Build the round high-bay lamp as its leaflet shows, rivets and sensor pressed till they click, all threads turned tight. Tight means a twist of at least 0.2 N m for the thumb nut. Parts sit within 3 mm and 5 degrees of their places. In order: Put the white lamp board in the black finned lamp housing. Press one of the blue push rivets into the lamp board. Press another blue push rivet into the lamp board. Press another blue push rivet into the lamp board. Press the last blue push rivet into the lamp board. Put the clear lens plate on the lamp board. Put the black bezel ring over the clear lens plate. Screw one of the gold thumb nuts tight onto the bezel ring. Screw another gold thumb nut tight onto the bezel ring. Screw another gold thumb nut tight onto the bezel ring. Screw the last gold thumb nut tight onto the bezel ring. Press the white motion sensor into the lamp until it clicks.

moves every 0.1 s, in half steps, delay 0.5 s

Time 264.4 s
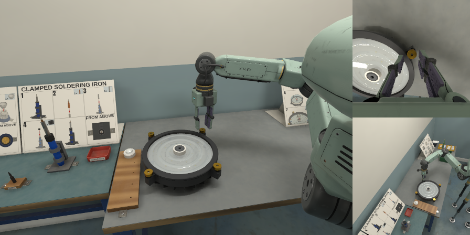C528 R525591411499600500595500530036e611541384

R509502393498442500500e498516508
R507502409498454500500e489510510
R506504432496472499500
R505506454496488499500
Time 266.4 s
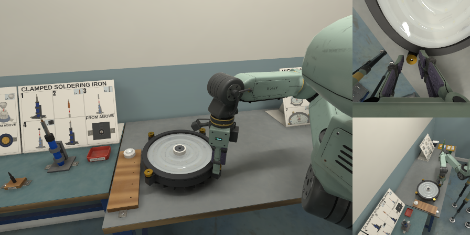C528 R529596358500600500535501594036e615547384

hold
hold
hold
hold
R499500498500512500500
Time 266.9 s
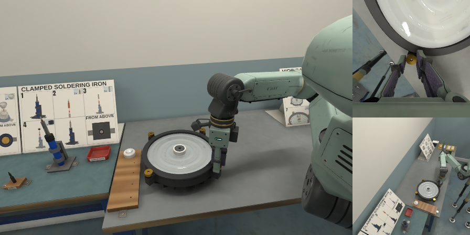C528 R529596358500600500535500594025e615547384

R499500498500522500500
R500500500500528500500
R500500500500528500500
R500500498500522500500
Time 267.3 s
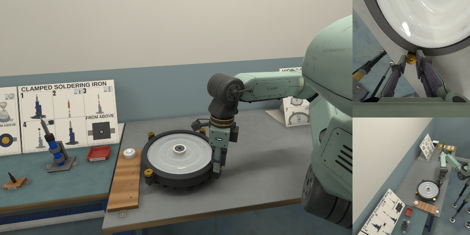C528 R529596358500600500535500594023e615547384

R500500498500514500500
R500500498500510500500
R500500498500510500500
R500500498498510500500
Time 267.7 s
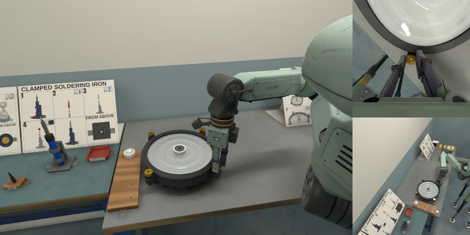C528 R529596358500600500549500587024e616545383

R500500498498510500500
R500500500500518500500
R500500500500524500500
R500500500500520500500
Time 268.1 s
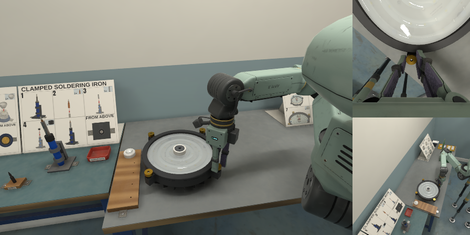C528 R529596358500600500557500582024e616543382

R500500498500512500500
R500500498500510500500
R500500498500510500500
R498500500500510500500
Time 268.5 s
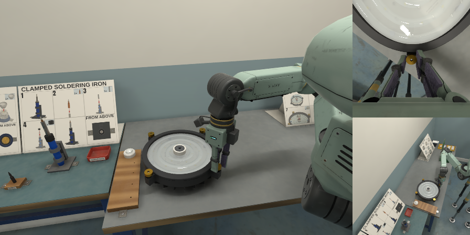C528 R529596358500600500566500575024e617541381

R498500500498510500500
R500500498498510500500
R500500498500510502500
R500498498500510502500
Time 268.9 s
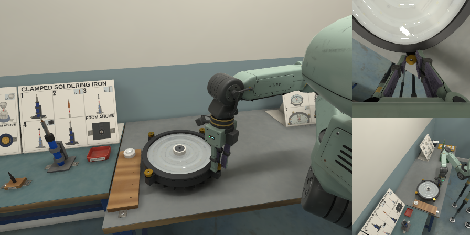C528 R529596358500600500572500570024e617539380

R499498498500510500500
R498498500500510500500
R498498500500510500500
R500498498500518500500e500496498
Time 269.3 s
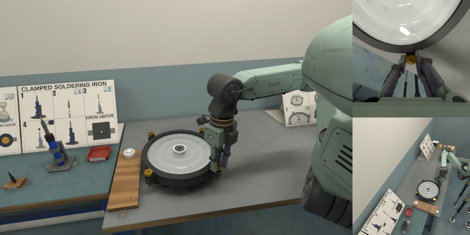C528 R529596358500600500577500564024e617538380

R500498498500524500500
R500500498498520500500
R500500498498514500500e500506502
R500500500500496500500e500502500
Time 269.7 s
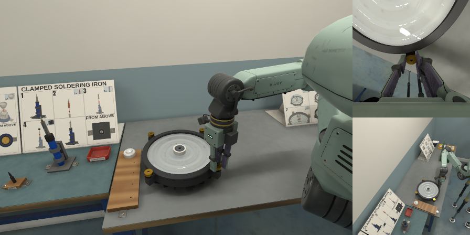C528 R529596358500600500581500559023e617537379

Re500496498
hold
hold
hold
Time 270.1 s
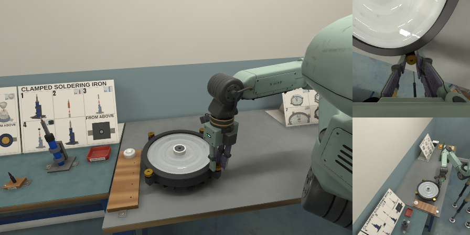C528 R529596359500600500587500549024e618536379

R500500500502500500512
hold
hold
hold
hold
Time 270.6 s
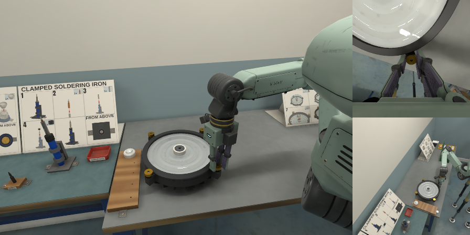C528 R529596359500600500587500550024e618536378

hold
hold
hold
R496472499498496500500
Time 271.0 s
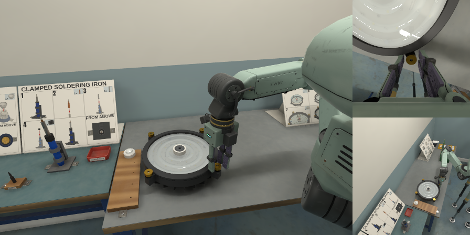C528 R529596359500600501587500550036e618535378

R484448498500492500500e482492508
R448460496500476500500e430514543
R405484492500456500500e383520563
R381498491500446498500e358508555
R375500489500444498500
R375500489500442500500
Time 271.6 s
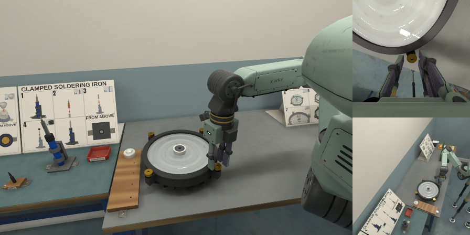C528 R529592359500600501586500551036e617535378

R377500490501442502500
R392500489501450502500
R412502492501460502500
R433504495501476502500
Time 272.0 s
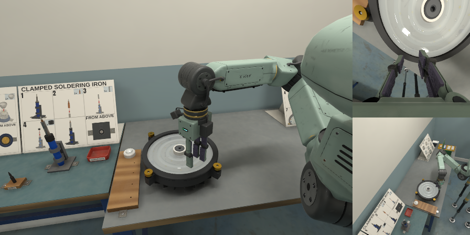C528 R508588357500600500565500576036e595537388

R453504497500490502500
R475504500
hold
hold
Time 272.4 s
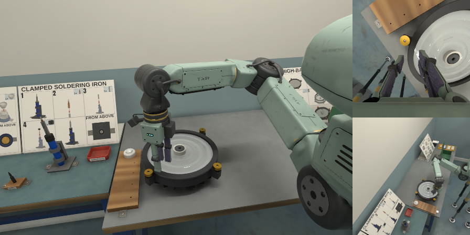C528 R483588354501600500531499595036e567538391

hold
hold
R500516500
R500530500
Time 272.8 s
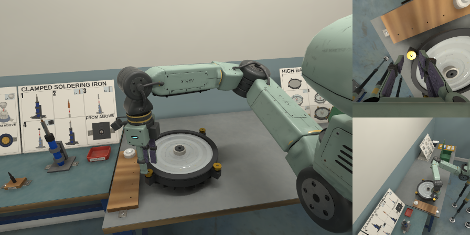C528 R475589354500600500523500597036e557539390

R500534500
R500526500
Re499512504
R500504500
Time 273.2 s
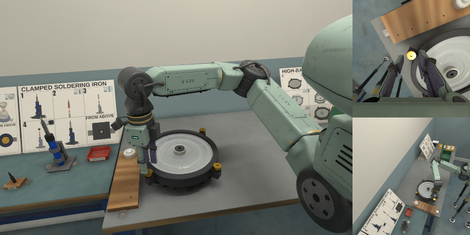C528 R475589354500600500523500597036e557539390

hold
R500500500500500500476
hold
hold
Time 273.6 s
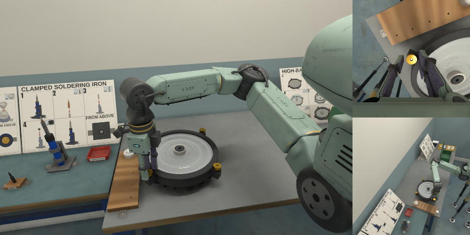C528 R475596354500600500523500597036e557542391

hold
hold
hold
hold
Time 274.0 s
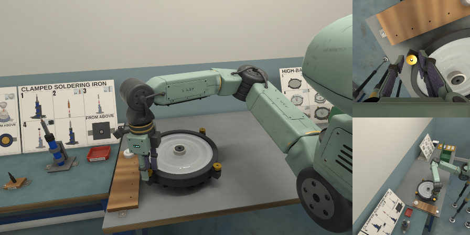C528 R475596354500600500523500597034e557543391

hold
R500500500500510500500
R500500500500522500500
R500500500500528500500
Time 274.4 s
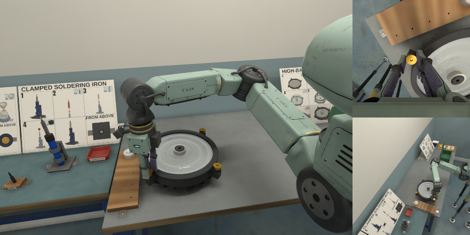C528 R475596354500600500523500597024e557543391

R500500500500528500500
R500500500500520500500
R500500500500514500500
R500500500500510500500
R500500500500510500500
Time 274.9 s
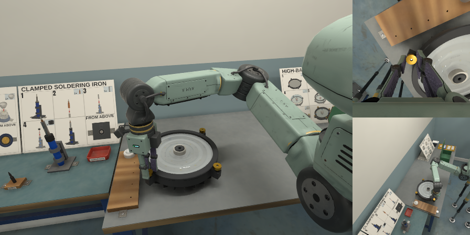C528 R475596354500600500530500595024e557542391

R500500500500510500500
R500500500500510500500
R500500500500510500500
R500500500500510500500
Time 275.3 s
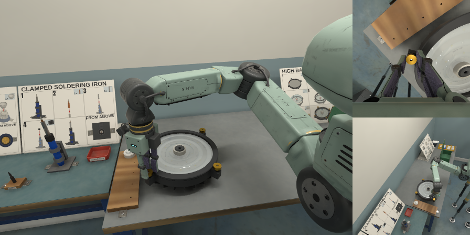C528 R475596354500600500544500590024e557540391

R500500500500510500500
R500500500500510500500
R500500500500510500500
R500500500500510500500
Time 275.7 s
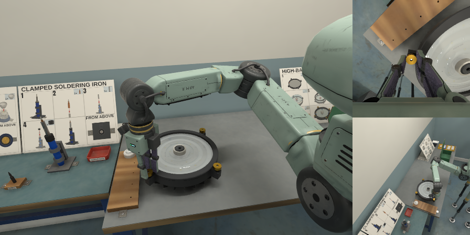C528 R475596354500600500550500587024e558540391

R500500500500498500500
R500500500500496500500
hold
hold
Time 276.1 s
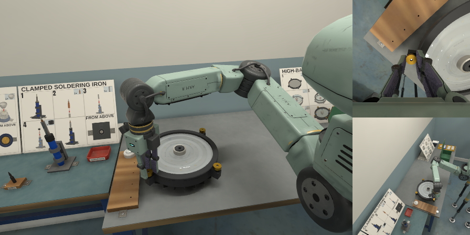C528 R475596354500600500555500583023e558539390

hold
R500500500500500500512
hold
hold
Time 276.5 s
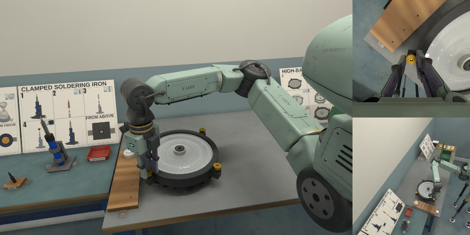C528 R475596354500600500556500583023e558539390

hold
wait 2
R493480511
R483466529500500500526
R463474559
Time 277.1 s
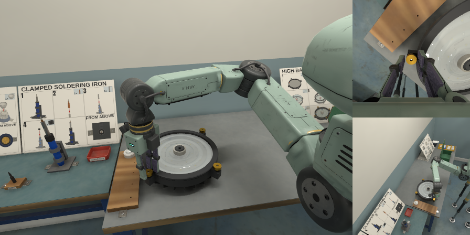C528 R475596354500600500557500583034e558539390

R444492588
R437500602
R436500606
R435500604
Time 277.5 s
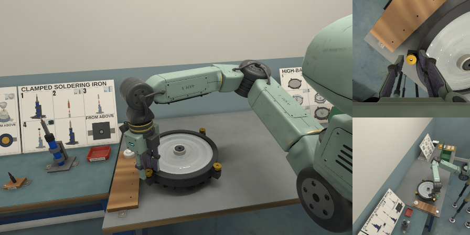C528 R474594355500600500557500583036e558538390

R437504600
R450520583
R466536558
R480540532
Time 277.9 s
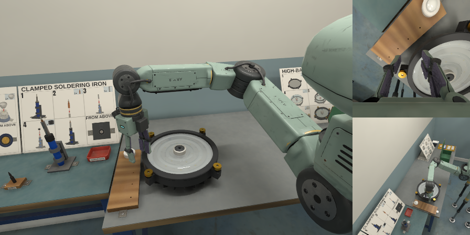C528 R464591372500600500556500583054e552540389

R491540514
R495522503
R500508502
hold
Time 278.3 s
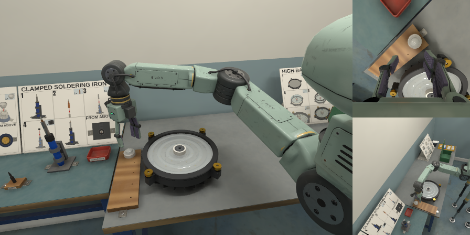C528 R451592392501600499557500582062e540544387

hold
hold
R498526501
R496552501
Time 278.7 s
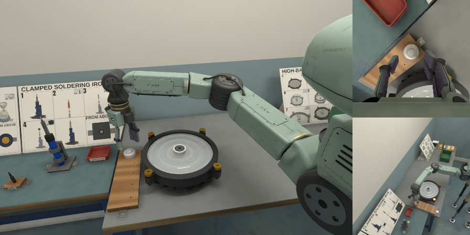C528 R448599397500600500556500583062e538547387

R498556501
R500540500
R500522500
hold
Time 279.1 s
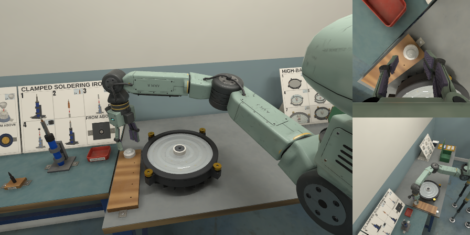C528 R448600397500600500556500583062e538547387

hold
R500500500500500500473
hold
R500500500
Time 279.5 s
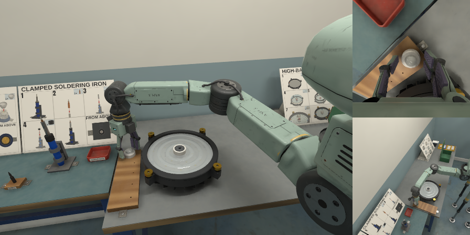C528 R448610397500600500556500583062e538552388

hold
hold
hold
hold
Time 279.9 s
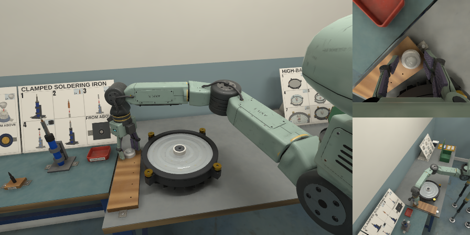C528 R448611397500600500557500582058e538553388

hold
R500466500
R502428500
R507398497
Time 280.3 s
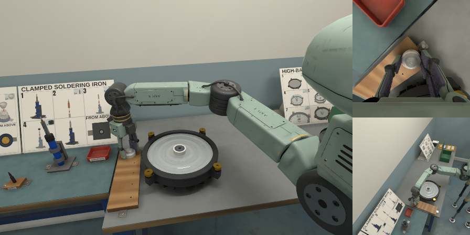C528 R448611397500600500557500582045e538553388

R516390493
R553412486
R592450474
R616478470e616484529
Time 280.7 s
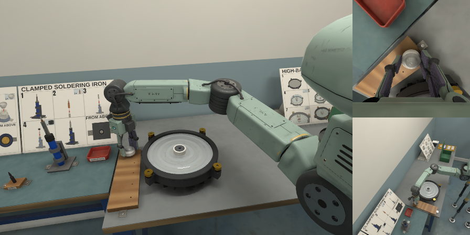C528 R448608397500600500557500582045e538552388

R622494469
R623502467
R618504468
R605504471
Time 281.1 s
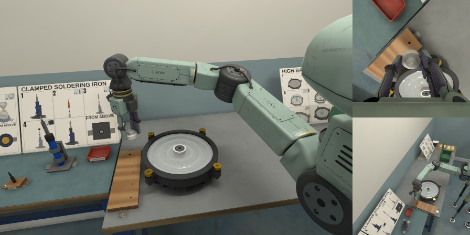C528 R456586395499600501556499583045e542541386

R588506475
R561516484
R537524490
R515518495
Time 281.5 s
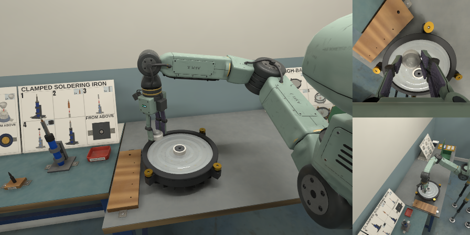C528 R482584388499600501556499583045e569538391

hold
hold
hold
hold
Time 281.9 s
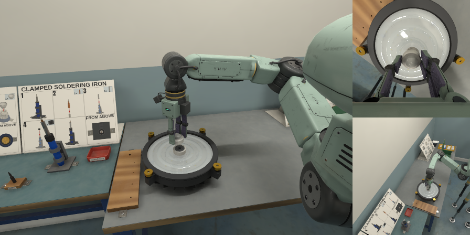C528 R499586383500600501556500583045e587538391

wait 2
R500508500
R500516500
hold
R500504500
hold
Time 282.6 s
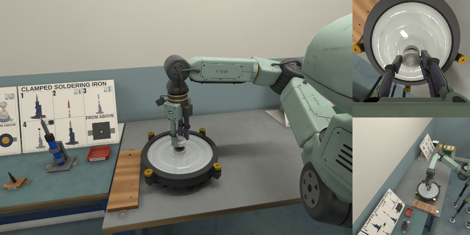C528 R500588383500600500557500583045e589539391

hold
R500500502
R500502502
R500506500
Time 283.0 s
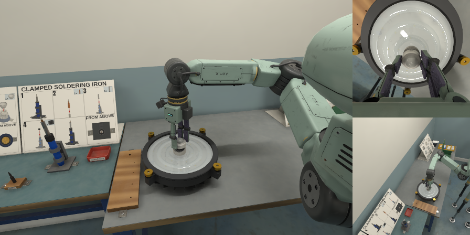C528 R500590383500600500557500582045e589540391

R500508500
R500510500
R500512500
R500508500
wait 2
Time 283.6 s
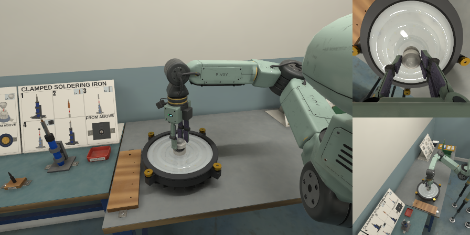C528 R500591383500600500557500583045e589540391

R500506500
R500512500
R500516500
R500520500
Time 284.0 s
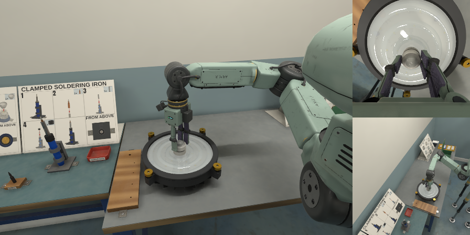C528 R500593383500600500557500582045e589541391

R500522500
R500520500
hold
hold
